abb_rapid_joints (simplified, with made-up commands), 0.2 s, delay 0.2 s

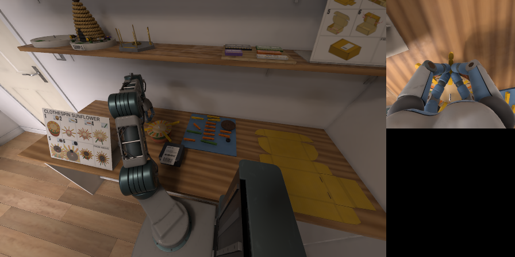R joints 34 31 33 71 -4 76 92, 399 -504 117, 1 1 -100, -89 -45 -2, 9, tips 0 -13 157, 15 0 157, 0 15 157, -14 0 157. Torso joints 499. Base. Head -78 44. Camera -42 82 675, 15 -70 -69, -98 -21 0
MoveAbsJ [34.1,30.9,32.6,71.1,-3.9,76.5,92.1], v10, fine, tool0;
g_MoveTo 8.6;
Set_thumb [0.0,-13.1,157.3];
Set_index [15.1,0.0,157.1];
Set_middle [0.0,14.5,156.9];
Set_ring [-13.8,0.0,157.1];
Set_torso [499.0];
Set_base [0.0,0.0,0.0];
Set_head [-78.0,44.0];

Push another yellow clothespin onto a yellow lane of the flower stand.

MoveAbsJ [39.0,32.9,30.9,71.0,-3.6,77.8,82.6], v300, fine, tool0;
g_MoveTo 28.2;
Set_thumb [0.0,-23.5,157.8];
Set_index [23.5,0.0,157.6];
Set_middle [0.0,23.5,157.5];
Set_ring [-23.7,0.0,157.1];
Set_base [-0.1,0.0,0.0];
Set_head [-77.9,44.0];
